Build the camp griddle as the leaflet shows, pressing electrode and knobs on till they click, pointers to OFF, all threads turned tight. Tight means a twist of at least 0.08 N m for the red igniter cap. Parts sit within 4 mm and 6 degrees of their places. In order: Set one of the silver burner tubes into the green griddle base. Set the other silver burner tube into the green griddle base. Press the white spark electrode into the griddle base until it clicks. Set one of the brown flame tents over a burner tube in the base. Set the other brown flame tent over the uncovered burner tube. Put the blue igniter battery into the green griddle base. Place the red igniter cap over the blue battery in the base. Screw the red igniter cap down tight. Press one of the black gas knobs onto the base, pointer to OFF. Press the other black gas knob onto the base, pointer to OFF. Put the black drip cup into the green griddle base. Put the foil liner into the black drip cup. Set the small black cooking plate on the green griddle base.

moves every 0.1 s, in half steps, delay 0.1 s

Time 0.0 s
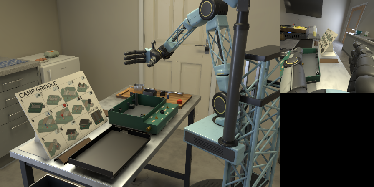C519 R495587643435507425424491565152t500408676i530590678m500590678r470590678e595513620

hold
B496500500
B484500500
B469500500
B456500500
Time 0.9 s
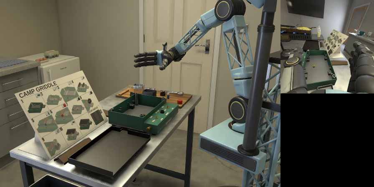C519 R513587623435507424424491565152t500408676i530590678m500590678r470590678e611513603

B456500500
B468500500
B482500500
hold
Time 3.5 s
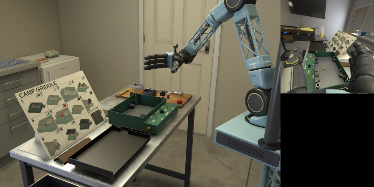C519 R525587610435507425424491565152t500408676i530590678m500590678r470590678e620501597

Re487474524
Re487474524
Re487476524
Re487476524
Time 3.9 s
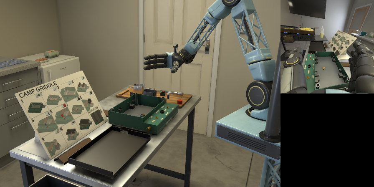C519 R525587610435507425424491565152t500408676i530590678m500590678r470590678e617496602

Re487476524
Re487476524
Re487478524
Re487478524
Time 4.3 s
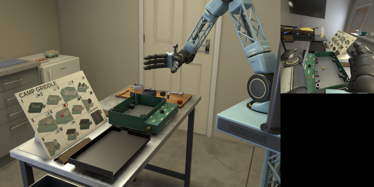C519 R525587610435507425424491565152t500408676i530590678m500590678r470590678e615491608

Re487478524
Re487480524
Re487480524
Re487480524
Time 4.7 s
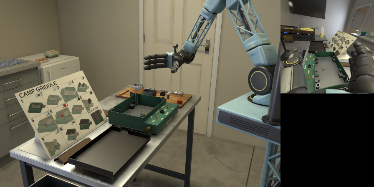C519 R525587610435507425424491565152t500408676i530590678m500590678r470590678e612486613

Re487480524
R502500499e487482524
Re487482524
Re485484525
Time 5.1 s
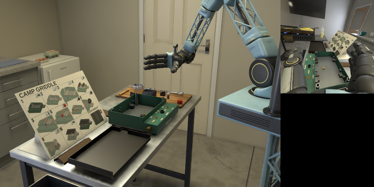C519 R525587610435507425424491565152t500408676i530590678m500590678r470590678e609483619

Re485484525
Re485484525
R500498500e487484524
Re486486523
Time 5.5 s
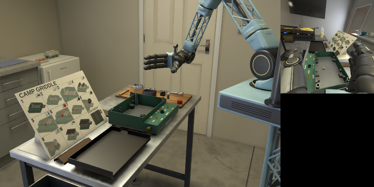C519 R525587610435507425424491565152t500408676i530590678m500590678r470590678e606479625

Re486486523
Re486486523
Re487488524
Re486488523
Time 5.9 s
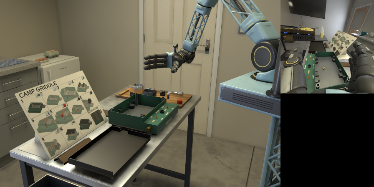C519 R525587610435507425424491565152t500408676i530590678m500590678r470590678e603476630

Re486488523
R500498500e487488522
Re487490522
Re486490520
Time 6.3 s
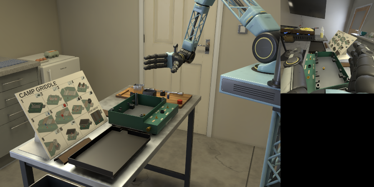C519 R525587610435507424424491565152t500408676i530590678m500590678r470590678e600474635

Re488492519
Re490494515
Re492494514
Re493494511
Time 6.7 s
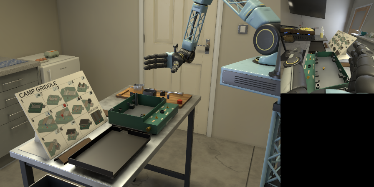C519 R525587610435507424424491565152t500408676i530590678m500590678r470590678e597472639

Re493494511
Re493496509
R500498500e495496508
Re495496508
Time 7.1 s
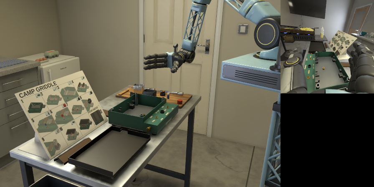C519 R525587610435507424424491565152t500408676i530590678m500590678r470590678e596471642

Re495496508
hold
Re498498504
hold
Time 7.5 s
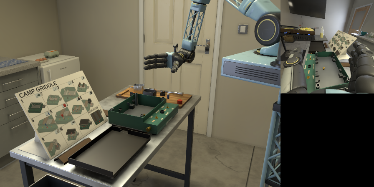C519 R525587610435507425424491565152t500408676i530590678m500590678r470590678e595471643

Re498496504
R500498500
R500498500
hold
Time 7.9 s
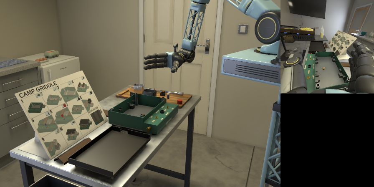C519 R525587610435507425424491565152t500408676i530590678m500590678r470590678e595470644

hold
R503506505503504501500t500501500i500499500m500499500r500499500
R506514510508510498500t500505500i500495500m500495500r500495500
R511522522513520495500t500508500i500492500m500492500r500492500
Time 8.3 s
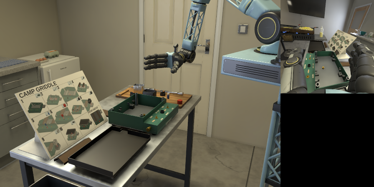C519 R525588611433508426426490566152t500408676i530589678m500589678r470589678e595471644

R514528531518526491500t500510500i500490500m500490500r500490500
R520528542520530486500t500510499i500490499m500490499r500490499
R522526548518532483500t500509499i500489499m500489499r500489499
R522524552515532479500t500507500i500489500m500489500r500489500e515460482
